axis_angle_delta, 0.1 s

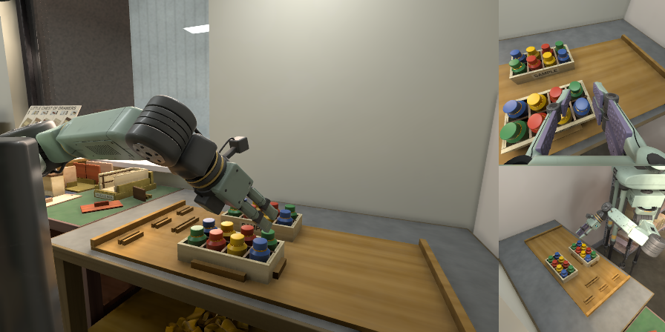R 338 -445 135, 26 -72 -65, -94 -34 0, 38. Base. Camera -75 -218 310, 88 -44 -17, -45 -89 2

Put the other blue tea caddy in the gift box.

position: -0.5 1.3 3.8; rotation: 0.68 -0.10 0.72 0.1; gripper: 7.0
base: 0.0 0.0 0.0
